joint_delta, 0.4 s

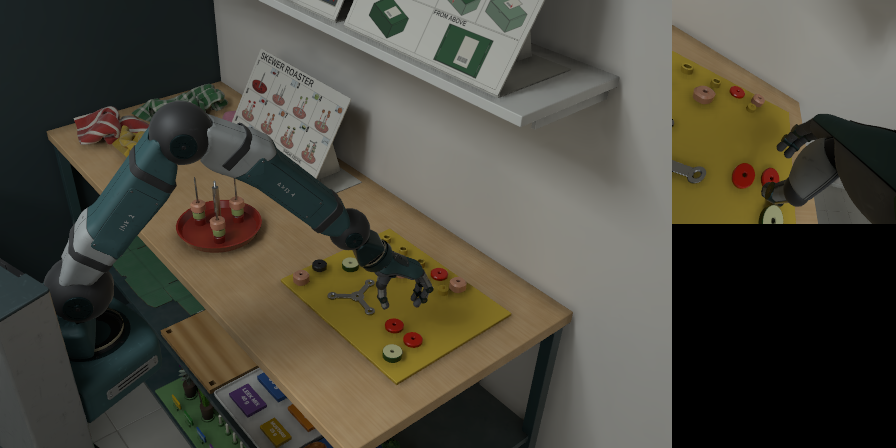R joints 39 31 106 7 2, 528 -360 97, 1 2 -100, 76 -65 0, 48, tips 15 16 124, 24 78 126, 7 78 125. Torso joints 659. Base. Camera -461 -941 1081, 66 49 -57, 60 -80 0

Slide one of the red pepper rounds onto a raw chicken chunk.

R527565463469484501t500501500i500500500m500500500 B500500500
